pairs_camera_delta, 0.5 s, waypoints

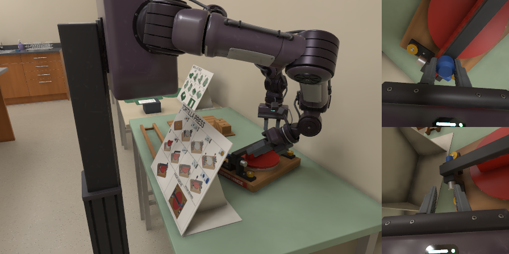R 217 87 964, -71 47 53, 68 25 69, 31. L 324 28 1128, 2 93 37, -95 -10 31, 30. Base. Camera 1396, -2 -93 -37

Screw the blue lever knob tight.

R: position x=+0 y=+0 z=-1 rotation rx=-0.1 ry=-0.1 rz=+0.1 | L: position x=+0 y=-1 z=-1 rotation rx=-0.2 ry=-4.7 rz=-1.7 grip=+12 | base forward=+0 left=+0 turn_left=+0.0
